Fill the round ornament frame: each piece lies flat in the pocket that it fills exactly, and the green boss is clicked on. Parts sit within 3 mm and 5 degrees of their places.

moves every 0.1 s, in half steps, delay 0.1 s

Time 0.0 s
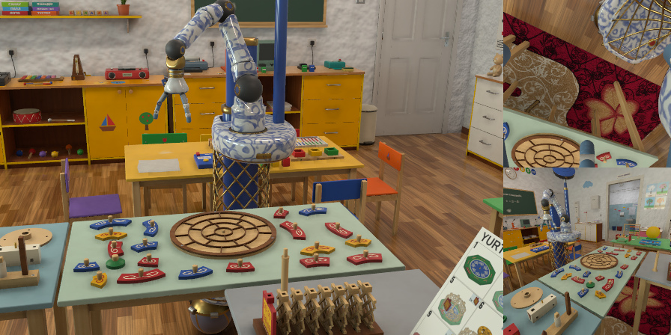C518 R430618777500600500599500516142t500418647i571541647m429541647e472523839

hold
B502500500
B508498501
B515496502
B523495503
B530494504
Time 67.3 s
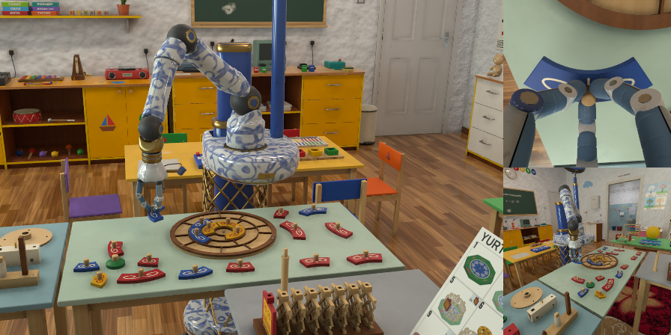C518 R433663654499600500487500401008t500490646i510506647m488507646e448540700

R596504476502402499500
R596504476501404497500e506482519
R594504475501402497500e504484519
R594504475499402498500e507486512
R596504476499402498500
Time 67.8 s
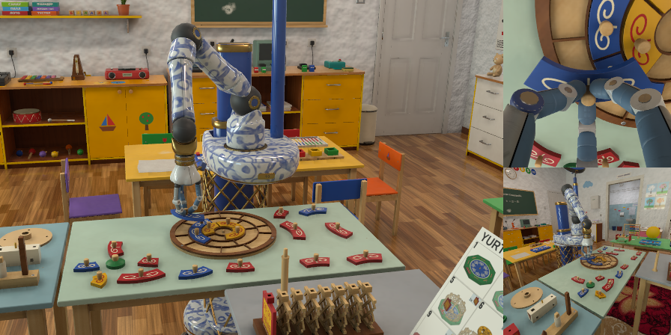C518 R456663648499600500565500424008t500490646i510506647m488507646e451541695

R596502476501402497500
R595502474501402497500
R593504473499404498500
R594504475497404495500e502498499
R592502476493404492500e493502504
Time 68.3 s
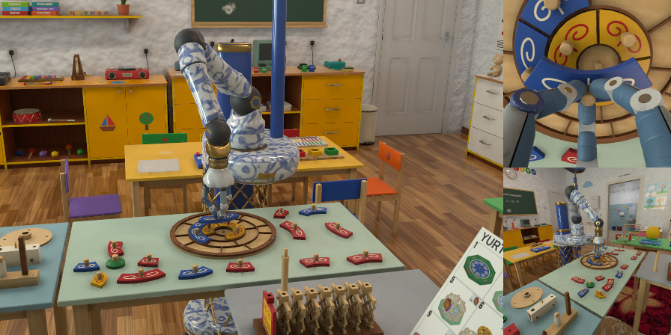C518 R482663643500600500600500505008t500490646i510506647m488507646e454546686

R578504479490418487500
R564510483487434482500
R539520487486458480500
R518528492488480479500
R506528494492492482500
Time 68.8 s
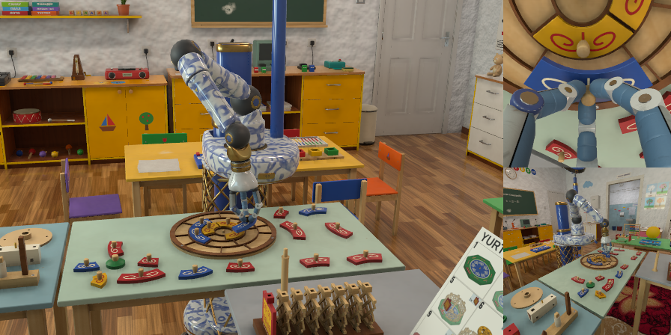C518 R500667639517598493578491562008t500490646i510506647m488507646e448555684

R502522495494498490500
R500514496497500495500i483491490m517492490
hold
R498502497
hold
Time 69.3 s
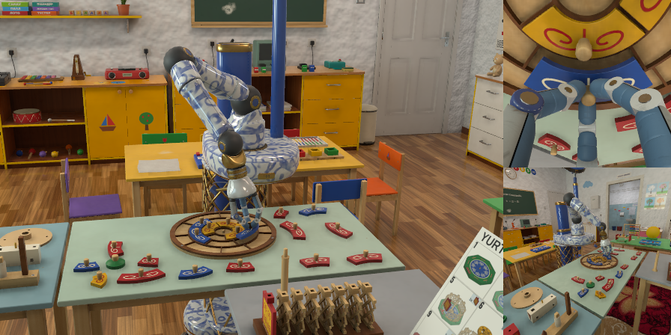C518 R500670639522597491576488564008t500490646i510506647m488507646e445558684

hold
R498508492501502502500
R497512490503504501500
R498514492
R499514494
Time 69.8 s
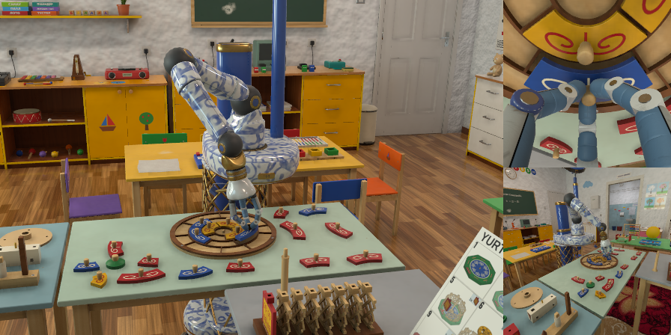C518 R499671638522597492577488562008t500490646i510506647m488507646e445559683

R497510495
R497508495499500503500
R498506497502500508500
R501506497507500517500
R506512494511500528500
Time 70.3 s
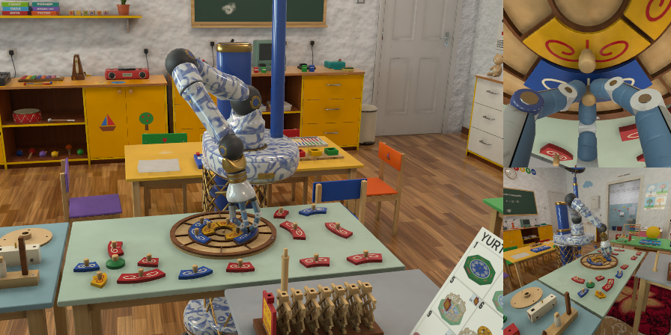C518 R499673638516599494578491562008t500490646i510506647m488507646e449558680

R511514491512500534500e564470475
R507510492509500525500e542474490
R502506495
R500504496
hold
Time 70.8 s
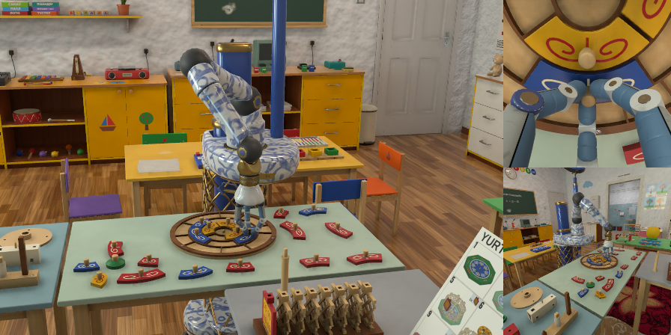C518 R500674638500600500579500562009t500490647i510507647m487508647e459558673

Rt500509496i487493493m513494493
Rt500503499i496498498m505498498
R500502496t500499500i501500500m499500500
Rt500499500i501500500m499500500
Rt500498500i501501500m499501500
Rt500498499i502501499m499501499
Rt500494499i504503499m497502499
Rt500494500i504502500m496502500
Rm497502500
Rm500500501
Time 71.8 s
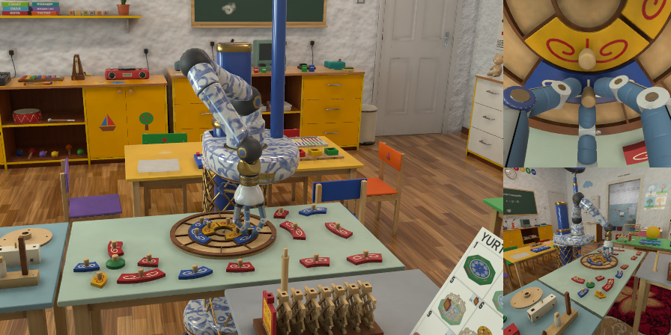C518 R500674638500600500579500562021t500483646i515509646m482510646e459558673

R503502494m502499500
hold
Rm502499500
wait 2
R500488496t500494500i505503500m495503500
R502472495
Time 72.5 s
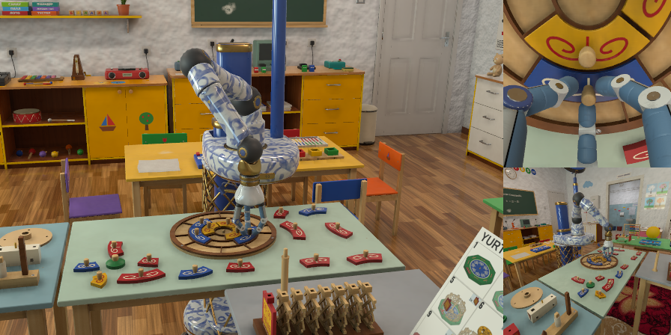C518 R500674638500600500579500562021t500482647i516509647m484509647e459557674

R508464498500496500500
R518468504500492500500m498501500
R543482515500480500500
R570494527502468499500i501500500
R597502537502456499500e537472500
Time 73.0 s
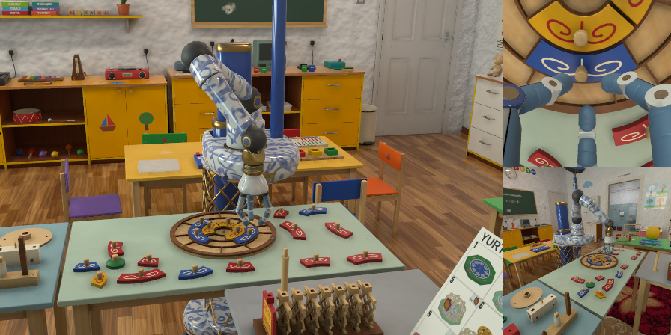C518 R509666642500600500569500572032t500476647i520512647m479512647e463552675

R612506545500448500500e549476493
R611510546500448500500e554482490
R596512540502456499500
R570512527501468497500
R545510514501482497500
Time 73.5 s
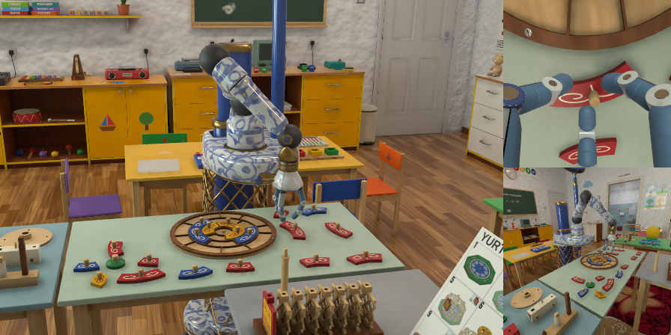C518 R534668653499600500536500593032t500476647i521512647m479512647e478555667

R521508504499492498500
hold
hold
R502502495502500499500
hold
